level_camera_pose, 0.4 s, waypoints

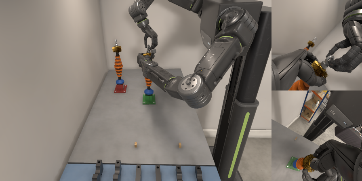R 61 320 1054, -20 98 6, 93 21 -31, 17, tips 13 24 104, 18 54 105, 3 54 105, -10 54 102, -23 56 92. L 52 365 1038, 48 9 88, 88 1 -48, 49, tips 13 -8 105, 17 -70 105, 3 -70 105, -10 -69 102, -24 -67 92. Base. Camera 663, -2 49 87, 100 4 0
R515580513480598506593521469017t500500500i500500500m500500500r500500500l500500500 L513591510548509588588501452049t500500500i500500500m500500500r500500500l500500500 B500500500

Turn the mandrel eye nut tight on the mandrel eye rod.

R515580513481598509589521460010t500504500i500496500m500496500r500497500l500495500 L513591510548509587588501452035t499478497i500512499m499506499r500504501
